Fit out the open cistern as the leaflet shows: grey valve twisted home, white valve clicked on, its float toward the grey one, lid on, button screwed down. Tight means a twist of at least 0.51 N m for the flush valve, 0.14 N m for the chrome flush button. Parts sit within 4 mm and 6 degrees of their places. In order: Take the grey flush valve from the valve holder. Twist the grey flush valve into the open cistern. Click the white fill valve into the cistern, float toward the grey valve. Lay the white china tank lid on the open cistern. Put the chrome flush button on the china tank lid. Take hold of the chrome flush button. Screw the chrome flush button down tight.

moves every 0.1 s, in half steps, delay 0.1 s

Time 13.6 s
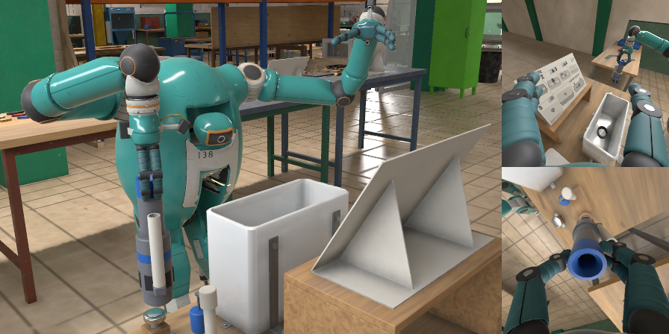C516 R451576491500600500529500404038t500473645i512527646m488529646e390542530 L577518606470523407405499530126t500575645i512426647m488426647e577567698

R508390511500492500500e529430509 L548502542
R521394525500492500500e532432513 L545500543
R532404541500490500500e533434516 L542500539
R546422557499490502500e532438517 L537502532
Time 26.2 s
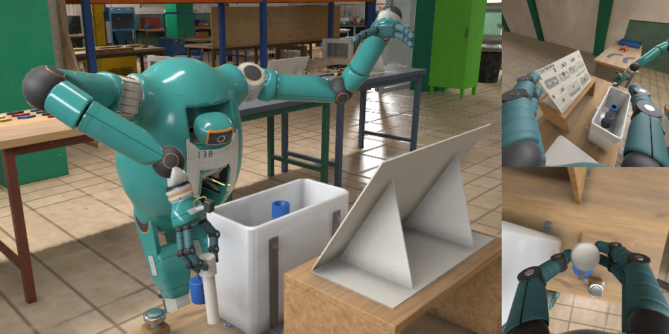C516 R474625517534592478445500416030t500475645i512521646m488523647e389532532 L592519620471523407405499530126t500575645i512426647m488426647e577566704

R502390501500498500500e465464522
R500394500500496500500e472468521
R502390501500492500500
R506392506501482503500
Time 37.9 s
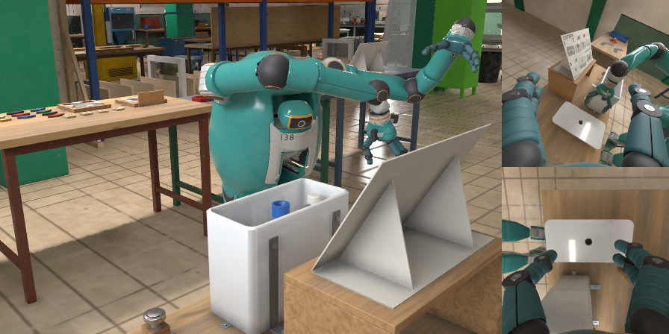C516 R599612628521595523572500431087t500447645i512551647m488551647e516537599 L649537646455534417412471536126t500575645i512426647m488426647e651572738

R489568463 L477600501548478539500
R491570465 L477600499550476540500
R491566472497496497500 L477596499550472540500
R492558478493490496500e497526497 L479592499549470537500
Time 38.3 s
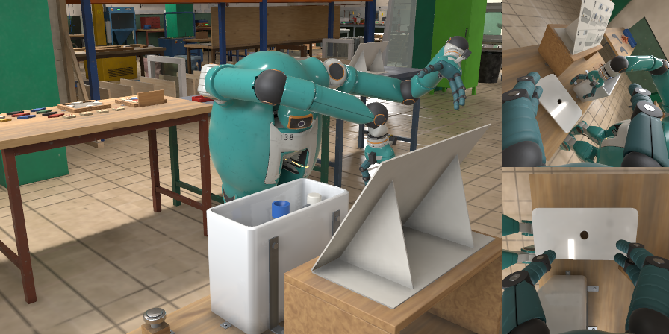C516 R596629619522595522573499432090t500446645i512553647m488552647e513548596 L643562646456551426425434499126t500575645i512426647m488426647e649575749

R495550484487484494500 L478590501547468535500
R496542488484478492500 L478590501547466535500
R494534492482474492500 L479590499548464533500
R496526494480472489500 L479590499548460533500
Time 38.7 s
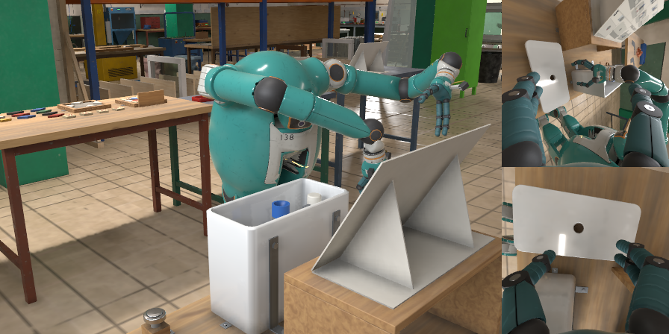C516 R595637616524596517581490442090t500446645i512553647m488552647e513551596 L639580647459563434446425462126t500575645i512426647m488426647e648574752

R497522495479470489500 L480590497547458531500e501500496
R497520495476470490500 L479590499545458528500e502504488
R499520496475470492500 L479590499544456525500e503506484
R499520496477470494500 L479590499545452524500e503510480
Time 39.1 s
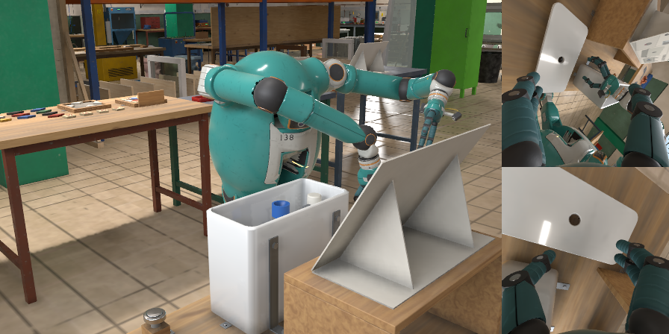C516 R595642615529596506590475465090t500446645i512553647m488552647e513551595 L635601647462575446481436425126t500575645i512426647m488426647e648573751

R497522497476470496500 L477596499545450522500
R499520496476470496500 L480594497542450518500
R499522497476470496500 L482600498541450516500
R497522497476472496500 L484602499539450515500
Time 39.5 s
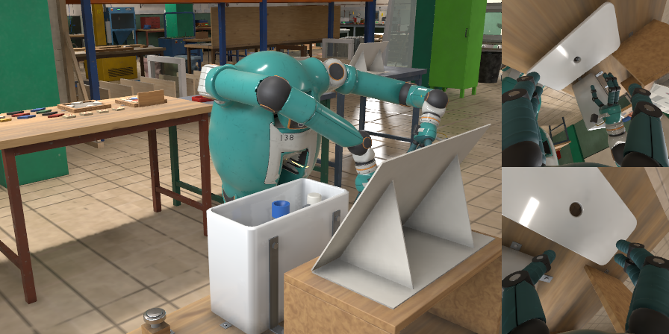C516 R594647614532595496594468493090t500446645i512553647m488552647e515551597 L630623647467585459521465409126t500575645i512426647m488426647e649577746

R497522497478474497500 L486598497534452512500
R497524497479476499500 L488598498531456508500
R497526495483480501500 L490594499525464506500
R498528493487484500500 L494586500520472505500
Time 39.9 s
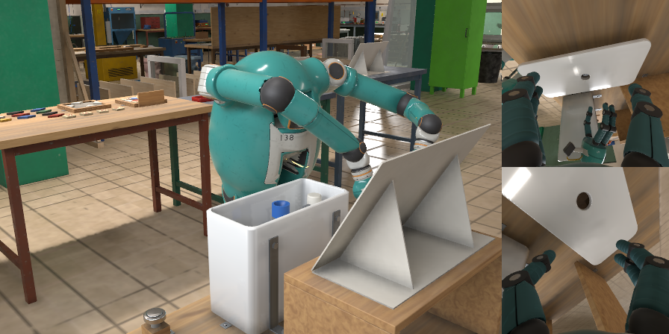C516 R594652613535593488593467516090t500446645i512553647m488552647e518552598 L627645647472591471554490416126t500575645i512426647m488426647e647586739

R497530495490490499500 L496576499510484501500
R496530494494494500500 L498564499503494499500
R496526492 L498548499
R498524493 L498536499
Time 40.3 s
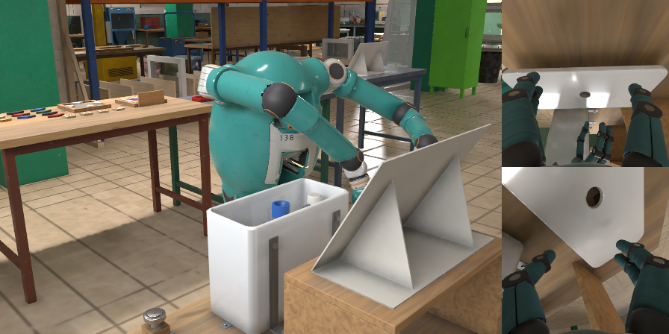C516 R593658612536592485591468525090t500446645i512553647m488552647e519555599 L627661647473593475562496422126t500575645i512426647m488426647e643594736

R499516497498500499500 L500522500500500500500
R500508500
R500502500500500500500 L502502501
hold
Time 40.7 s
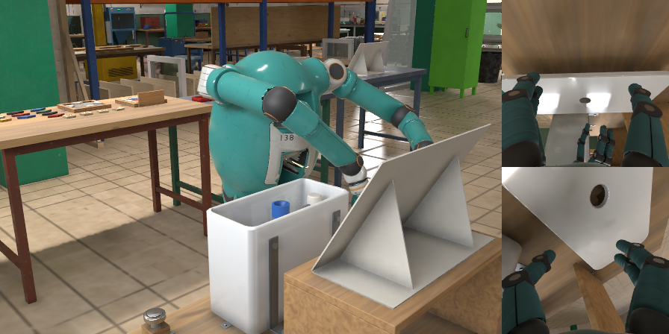C516 R593661611537592484591468526090t500446645i512553647m488552647e519558599 L627665647473593475562496422126t500575645i512426647m488426647e642596735

L500500500
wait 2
R497518503 L501522503
R494538504 L501546504
R498550506 L497556503
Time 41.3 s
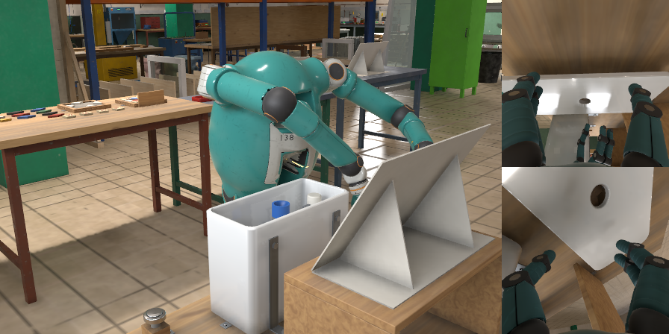C516 R593663612537592484591468525090t500446645i512553647m488552647e519559599 L627666647474593475562496422126t500575645i512426647m488426647e642597735

R503546503 L495548496
R506542506 L494542494
R506536506 L494536494
R508522509503498499500 L492524493
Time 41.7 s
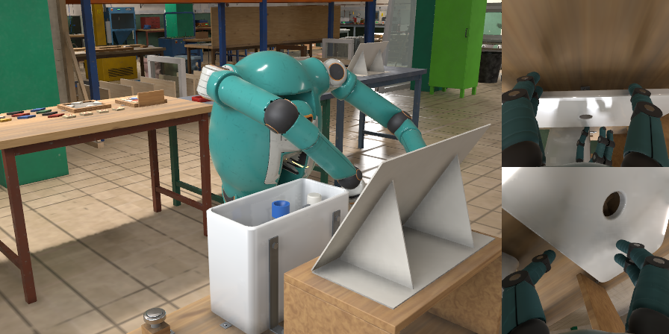C516 R593673613537592484591468525090t500446645i512553647m488552647e520568602 L626678647473593475562496421126t500575645i512426647m488426647e639602734

R509510510503498497500 L488512492
R514502513504498493500 L489502490
R518496517507498492500 L487500487
R517494518507498492500 L487498487
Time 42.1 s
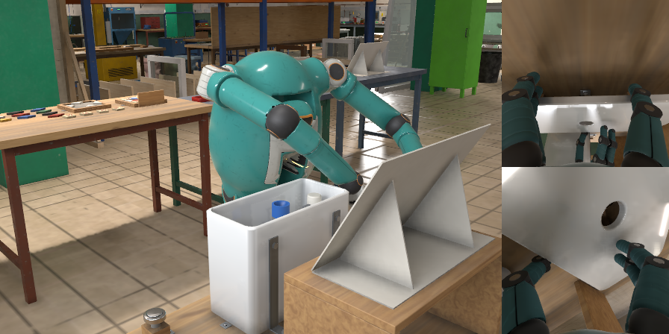C516 R596676615539591487590465526093t500443645i512553647m488552647e521571603 L624681646474593475562496422126t500575645i512426647m488426646e637604731

R518496521507498492500t500505501 L486498487
R516496520508500494500t500510502 L484498486
R514498522t500514502 L484496486
R512498521506500496500t500517503 L482496485m500502501
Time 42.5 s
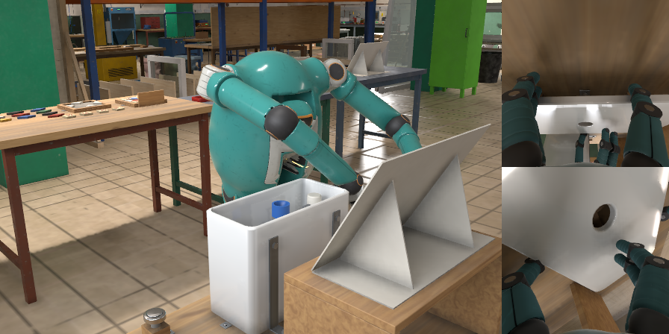C516 R597675616542590490589462526101t500435644i512553647m488552647e520571603 L624681645475594475562496422126t500575645i512426647m488425646e637605731

Rt500519503
R514494522t500521503 L482492483
R514490522t500523502 L482488483m500503501
R514480522t500525502 L482480483
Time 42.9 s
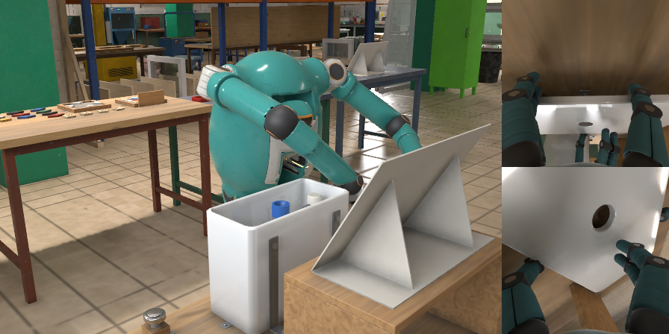C516 R597675616542590490588462527100t500436644i512553647m488552647e520571603 L624681645475594476562497422126t500575645i512426647m488425646e637605731

R514474522t500526502 L482472483
R514474520t500528502 L482472483m500502501
Rt500530501
Rt500532501
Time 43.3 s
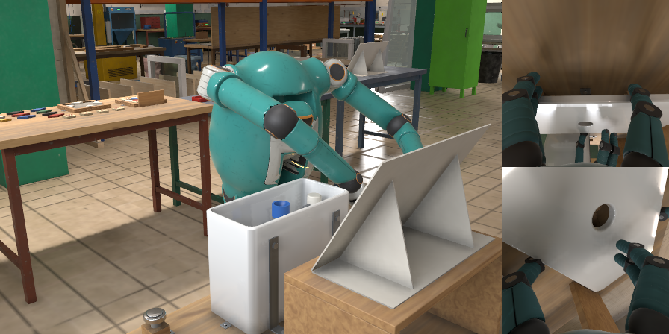C516 R597673616543590491588461526099t500436644i512553647m488552647e519570601 L624679645475594476562497422126t500575646i512426647m488426646e638604731

R516488522505502497500t500533500 L480486483
R516486522t500533499
Rt500533499
Rt500533498
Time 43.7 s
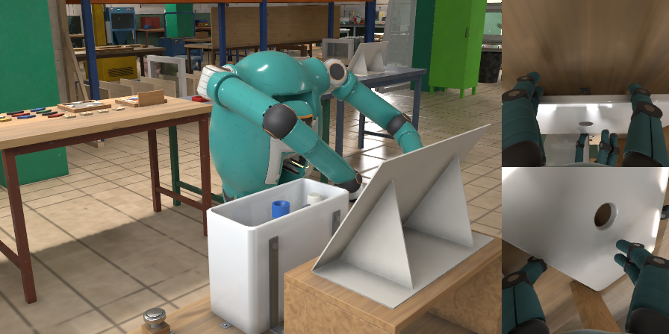C516 R597673615543590490588460526095t500440645i512553647m488552647e519570601 L624679646475594476563497422126t500575645i512426647m488426647e638603731

Rt500533498
R519484525 L479484482
R519472525t500533498 L479472480
R519456525 L477456480
R519436525t500533498 L477434482
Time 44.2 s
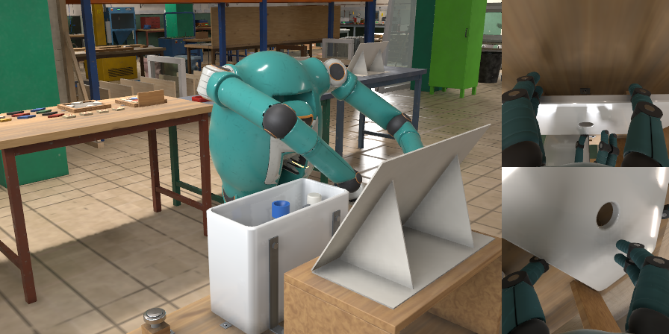C516 R596672615543590490588461526092t500443645i512553647m488552647e519569601 L624678646475594477563497422126t500575645i512426647m488426647e638603732

R518420529t500533498 L476420483
R516406535 L473406491
R513396542t500534498 L471398499t500499500
R511392548 L467392504
